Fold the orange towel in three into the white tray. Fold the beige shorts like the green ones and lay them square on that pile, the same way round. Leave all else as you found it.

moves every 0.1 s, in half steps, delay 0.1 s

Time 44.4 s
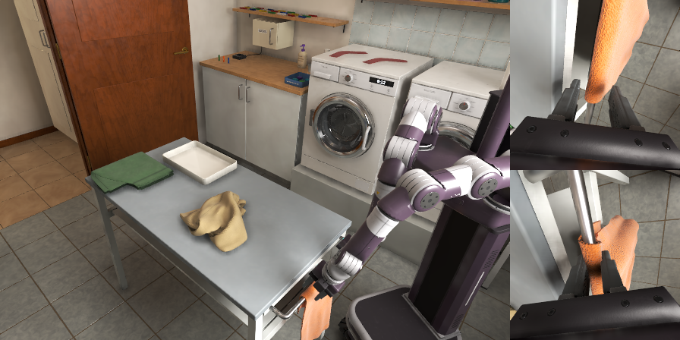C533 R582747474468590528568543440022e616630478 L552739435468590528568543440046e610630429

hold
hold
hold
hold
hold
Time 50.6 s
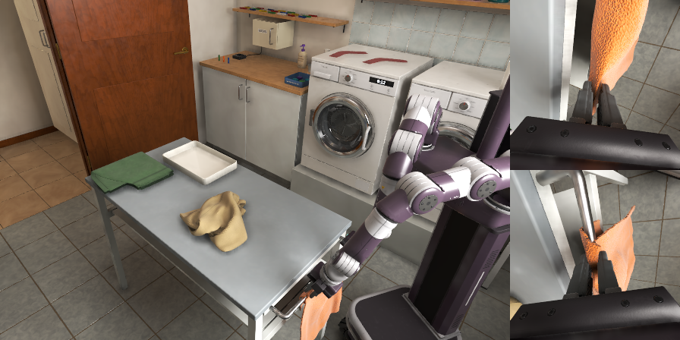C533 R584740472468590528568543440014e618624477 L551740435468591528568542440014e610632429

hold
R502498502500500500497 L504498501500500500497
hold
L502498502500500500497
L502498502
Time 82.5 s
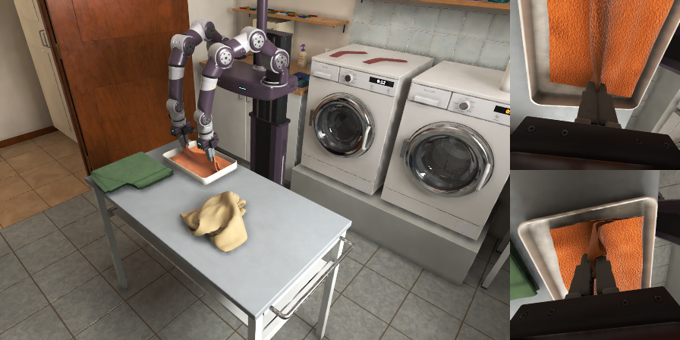C533 R414716638510599511565485574011e421594653 L451716606510599511565485574005e468594613

R490512488503500496500 L492512488505500497500
R490512488503500496500 L492510488
R490512488502500498500 L492512488503500496500
R490510490502500498500 L490512488503500496500
R490510490505500497500 L492512488505500497500
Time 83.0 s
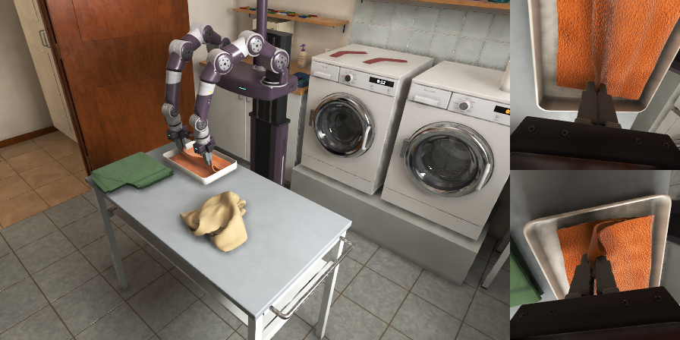C533 R411719635512598514565481574011e419599652 L449719602513598514565481574005e467599611

R490512488 L492512488504500499500
R492512488502500498500 L492512488505500497500
R492512488502500498500 L490512488
R492512488503500496500 L490512490503500496500
R492512490503500496500 L490512490503500496500
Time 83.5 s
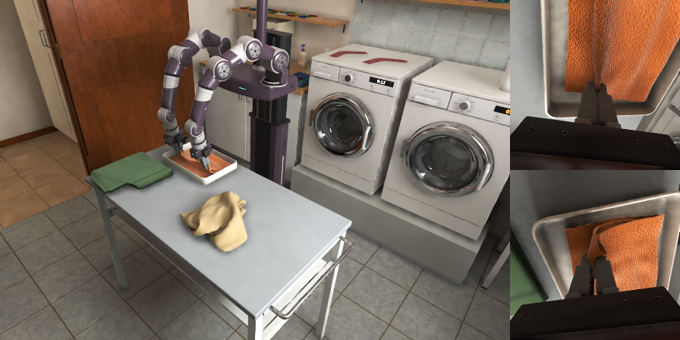C533 R408723632515597518564477573011e418605651 L446723599515597517564477573005e466606609

R490512488502500498500 L490512488505500497500
R490512488502500498500 L492512488
R490512488503500496500 L492512488504500499500
R492512488503500496500 L492510488503500496500
R493510493502500498500 L493508493503500496500
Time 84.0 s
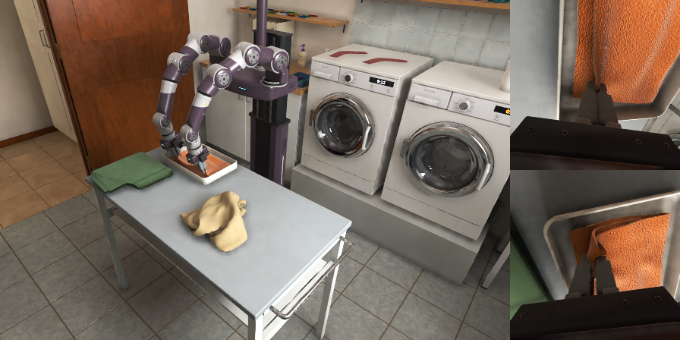C533 R406727629518596521563472572011e416613650 L443727596518596521564472572005e465614607

R495506495 L495506495
hold
R500500500500500500500
hold
hold
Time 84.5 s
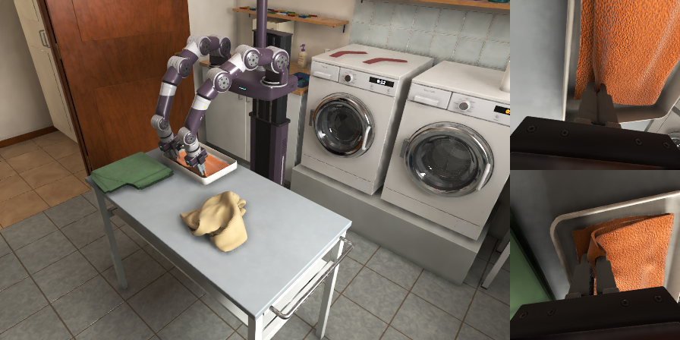C533 R405728627519596522563471572011e416617650 L442728594519596521563471572005e465618607

hold
hold
R507488507500500502500 L507488507
R512476512497500504500 L512476514498500502500
R517462517493500505500 L517462521495500505500
R520452524493500507500 L520452524493500507500
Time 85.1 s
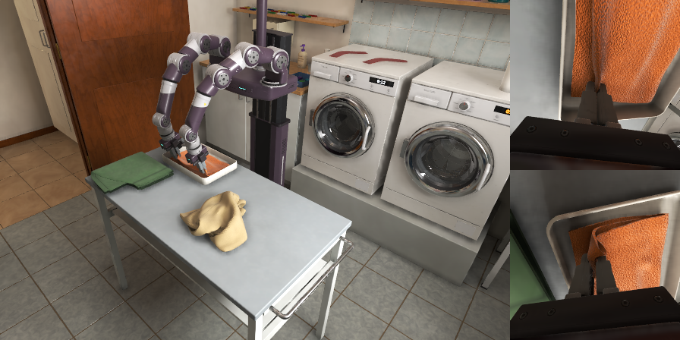C533 R406725629517596520563473573011e416613650 L443725596518596520564473572005e465614607

R522446526493500507500 L522448526493500507500
R522446526493500507500 L522446526493500505500
R522446524493500505500 L522446524493500505500
R520446524493500505500 L520446524493500505500
R518444523495500505500 L518444523493500505500
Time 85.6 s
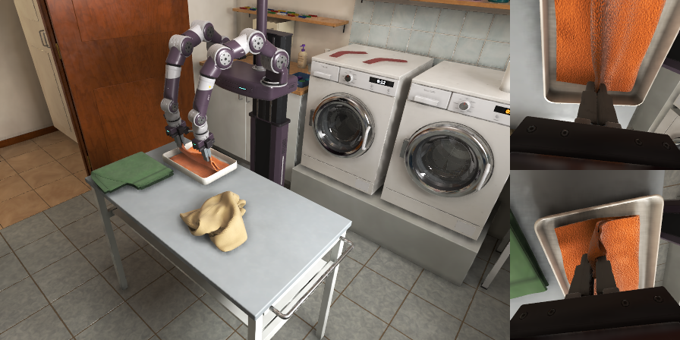C533 R411712635511599512565483574011e420594653 L449712602511599513565483574005e467594611

R519444522495500505500 L519444522493500505500
R519444520495500505500 L519444520495500505500
R517444519493500505500 L517444519495500505500
R515442519493500505500 L515442519493500505500
R515442519495500505500 L515442519493500505500
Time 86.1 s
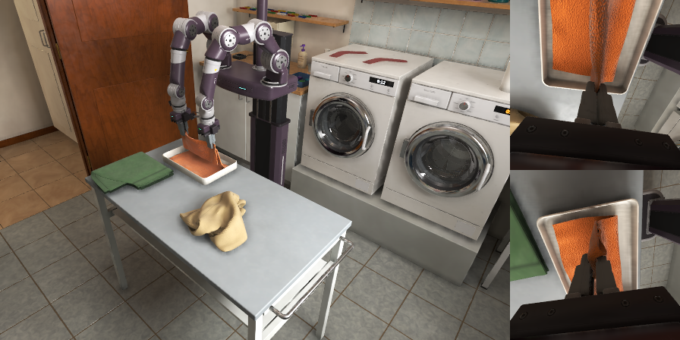C533 R416697640506600506566492575011e425577658 L453697607506600507566491575005e472578617

R515442517495500505500 L515442519493500505500
R515442517495500505500 L515442517495498503500
R515442517495500503500 L515442517495500503500
R515444517497500504500 L513442517495500503500
R515442519498500502500 L513442517495500503500
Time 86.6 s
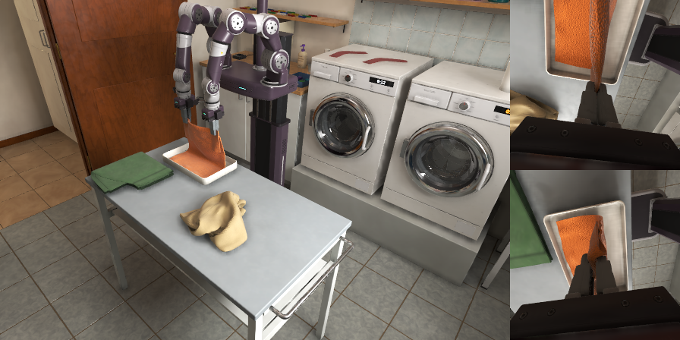C533 R420681644501600501566499575011e432559668 L457681612501600501566498575005e482560626

R515442519498500502500 L515442517
R515442519 L517442519
R515442517 L517442519500500500500
R515440519 L515442519
R517442519 L517442519
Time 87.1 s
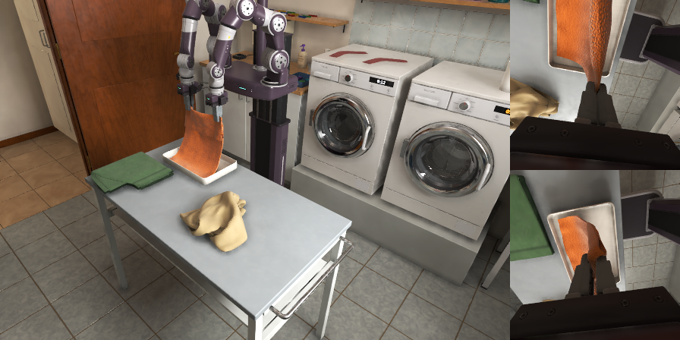C533 R423667649500600499566501575011e437550677 L461667616500600500566500575005e490550631

R517442519 L517442521
R517444519 L517444521
R517442519 L517444519
R519442520 L517442519
R517442519 L517442519
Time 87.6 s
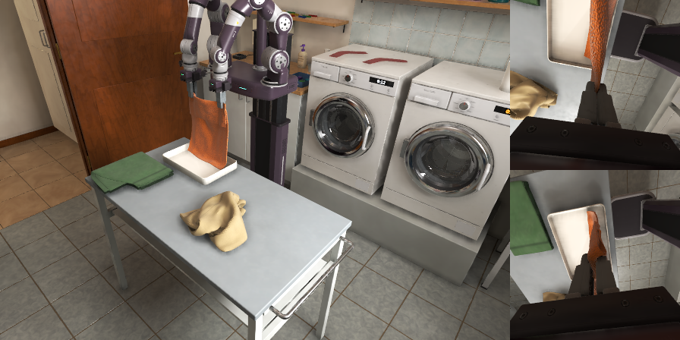C533 R428652653499600499566501575011e444540689 L465653621500600500566500575005e502541639

R515444517 L515446519
R512454514 L512454514
R508468510 L508468510
R505484505 L503484505
Re494482487 Le489478496
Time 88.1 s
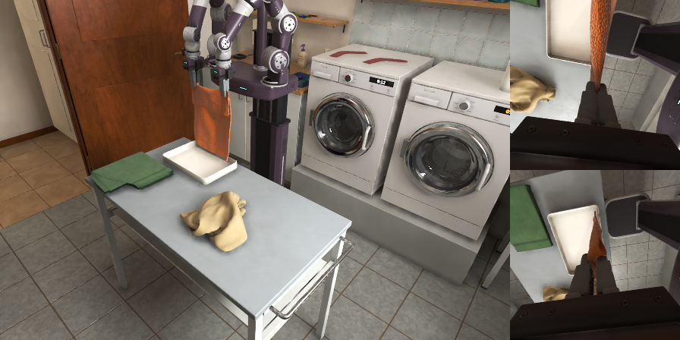C533 R431641657500600500566501575011e450534702 L468641625500600500566500575005e513535645

Re493486483 Le485480493
R498500498
hold
hold
L504496503498500502500
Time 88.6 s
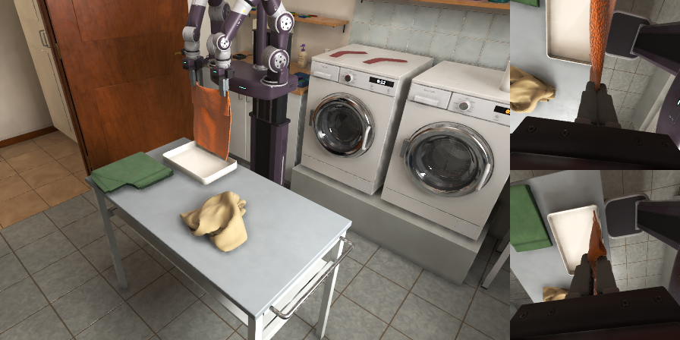C533 R431641657500600500566500575011e449532699 L468641624501600501566499575005e511533644

hold
hold
R500508500 L498508500
R498516500 L498518500
R497526495 L497526495
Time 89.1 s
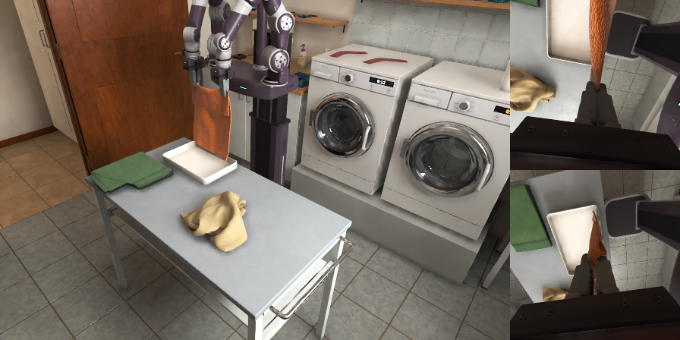C533 R431642657500600500566500575011e449532699 L468642624500600500566500575005e511533644

R495532493 L493530491
R488532486 L488530486
R483526479 L483526481
R482524477 L482524477
R481524478 L482524477
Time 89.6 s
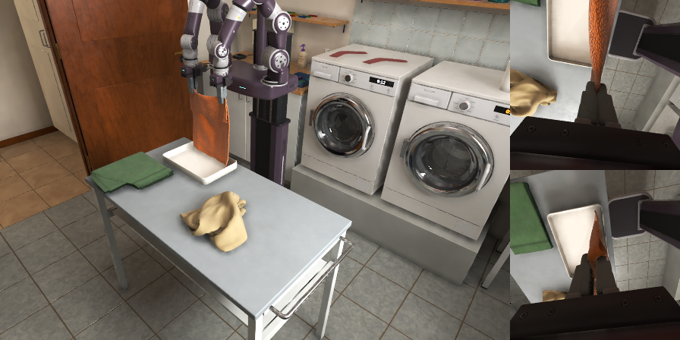C533 R428650653500600500566500575011e445536691 L465650621500600500566499575005e503536640

R481524480 L481526478
R483526481 L481526480
R483528479 L483526479
R483526479 L483526479
R483524481 L483526481
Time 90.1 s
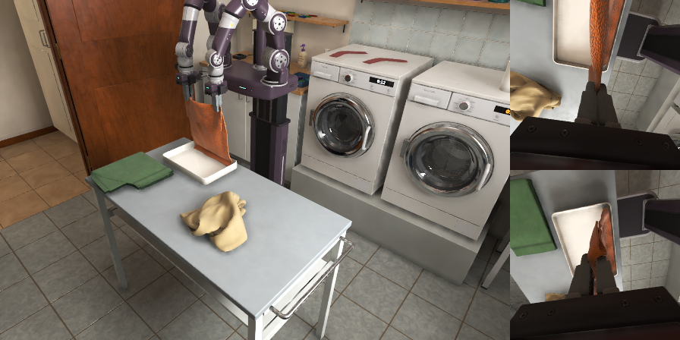C533 R422658647500600500566500575011e439542680 L459658614500600500566499575005e493542633

R483526481 L483524481
R483526481 L483524481
R485526481 L483526481
R483526481 L483528479
R483526479 L483526479
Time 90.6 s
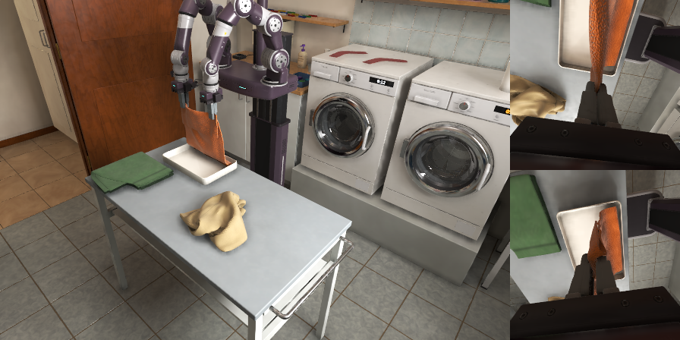C533 R418664642500600500566500575011e435547674 L455664609500600500566499575005e487547629

R483526479 L483526479
R483526479 L483524479
R483526481 L483524479
R483524481 L481524478
R481524478 L481526478
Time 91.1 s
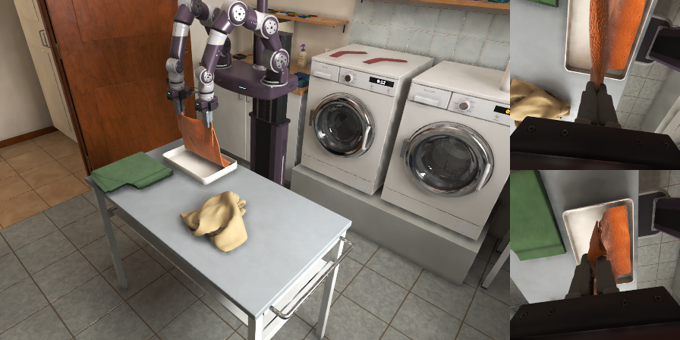C533 R412672636500600500566500575011e430555667 L449672603500600500566499575005e480556622

R481524478 L481524478
R481524478 L483524481
R485522481 L485524481
R492514488 L492514488
hold
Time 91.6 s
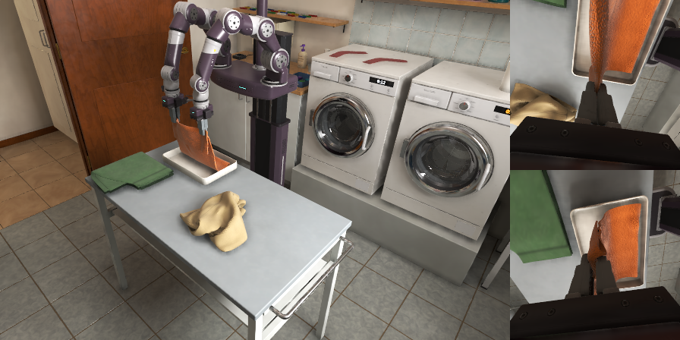C533 R408678631500600500566500575011e426561663 L445678598501600500566499575005e477561619

hold
L502498502
hold
hold
R500500500
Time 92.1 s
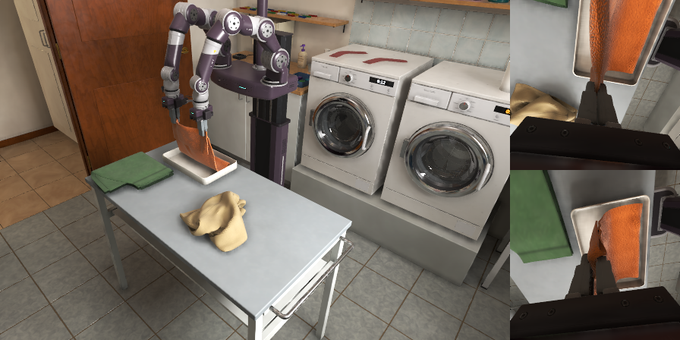C533 R408678631500600500566500575011e426562662 L445679598500600500566500575005e476562618

R500498498 L500498500
hold
R502498502
hold
hold
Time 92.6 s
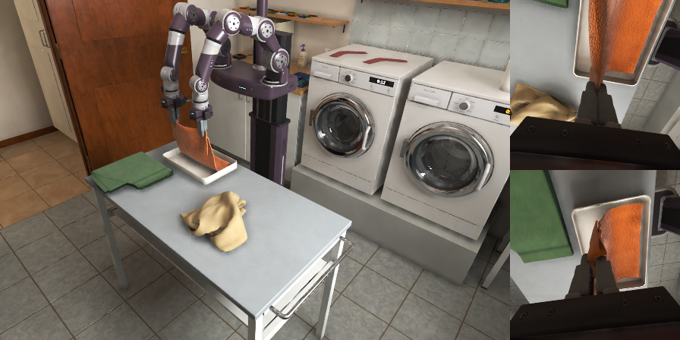C533 R407679630500600500566500575011e426562662 L445679598500600500566500575005e476562618

hold
L502500500
hold
R498504498 L498504498
R492514488 L492514490
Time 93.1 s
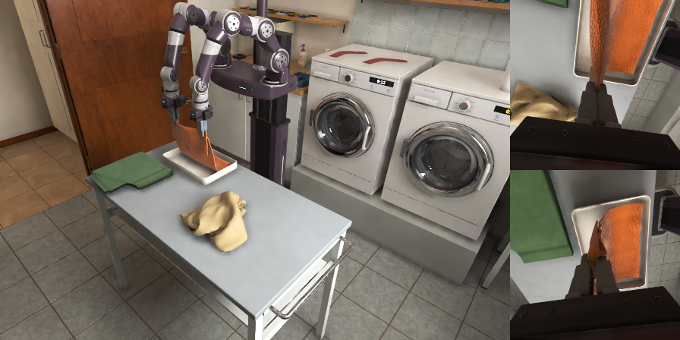C533 R407679630500600500566500575011e426562662 L444679597500600500566500575005e476563618

R487524483 L487524483
R483530481 L483530479
R485532483 L485530481
R488530486 L486530485
R490532488 L490532488
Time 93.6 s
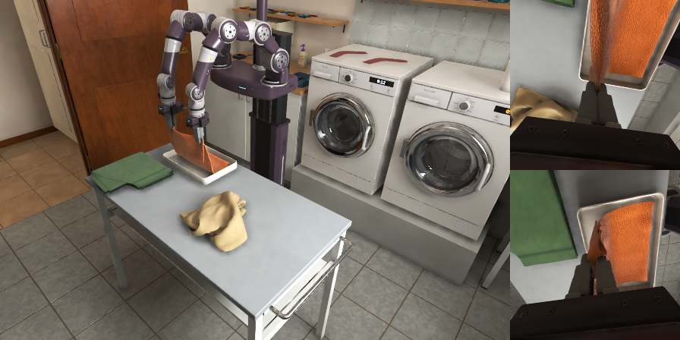C533 R404686626500600500566500575011e423569658 L441686593501600500566499575005e473569615

R492534490 L492536490
R492534490 L492536490
R492534488 L492534490
R490534488 L490534488
R488532486498500502500 L489532484497500504500
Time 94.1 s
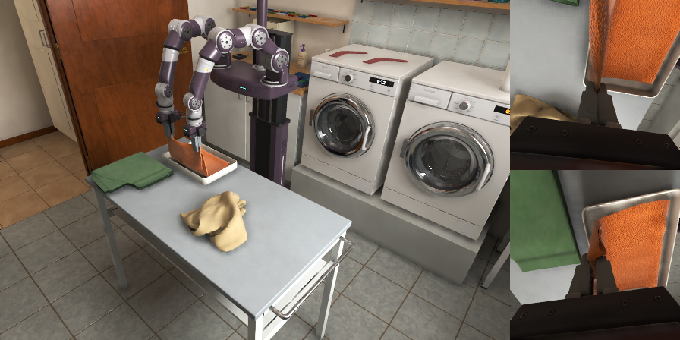C533 R401696623500600500566500575011e420578654 L438696590501600500566500575005e469578612

R485528481495500503500 L485528481495500505500
R483526479493500505500 L481526478493500505500
R481524478493500507500 L481524478493500507500
R481524478493500507500 L481524478493500507500
R482524477493500507500 L482524477493500507500
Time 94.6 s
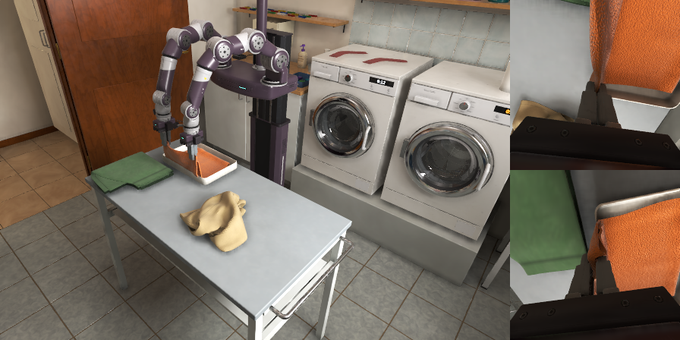C533 R396703617497600496566505575011e418587652 L433703585497600497566505575005e467587609

R482526477493500505500 L482526477493500505500
R481526478493500505500 L482526477493500505500
R481526478495500505500 L481526478493500505500
R481526478495500505500 L481526480493500507500
R483526481495500505500 L481526478493500507500
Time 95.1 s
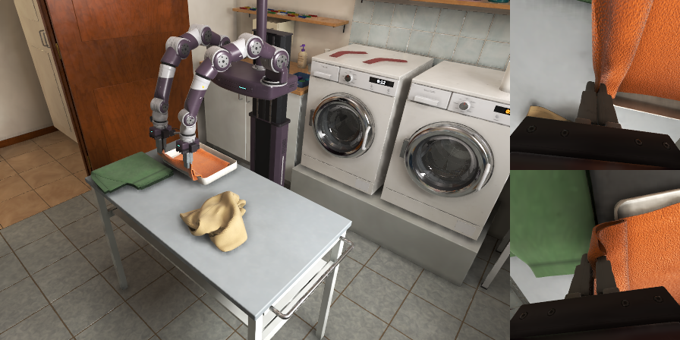C533 R391711611493599492566511575011e416595650 L428711578493599492566511575005e465596607

R483526481493500505500 L481526478495500505500
R483524479493500505500 L483526479495500505500
R485522481 L485522481495500505500
R488518486497500504500 L488516486495500503500
R493510493 L493510493
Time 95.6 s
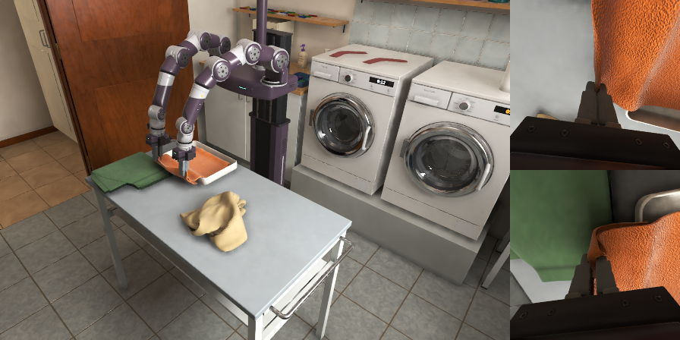C533 R386718606489599488565516574011e415605649 L423718573489599488565516574005e465605606

R498502498498500502500 L496502497498500502500
R500498500
hold
R502498502
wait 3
R502496502
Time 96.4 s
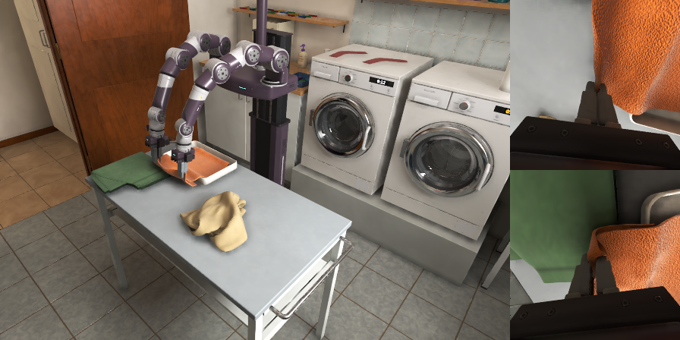C533 R385719605488598487565517574011e415607649 L422719572489599487565517574005e464608606

hold
hold
hold
R502498502500500500529 L502498502500500502535
hold
hold
